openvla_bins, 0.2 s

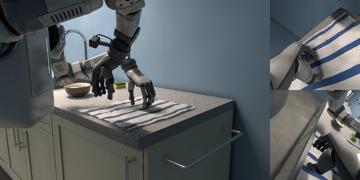R -102 13 792, 2 98 20, -70 -13 71, 50, tips 15 14 124, 21 79 125, 4 80 125, -12 80 122, -28 82 110. L 16 54 967, 2 98 19, -71 -12 69, 52, tips 15 -14 124, 20 -80 125, 4 -81 126, -12 -80 122, -28 -82 110. Camera 1182, -2 -98 -20

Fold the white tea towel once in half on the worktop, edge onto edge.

126 132 144 128 130 128 133 128 128 128 128 128 128 128 128 128 128 128 128 128 128 128 145 115 142 128 129 130 134 128 128 128 128 129 128 128 130 128 128 128 128 128 128 128
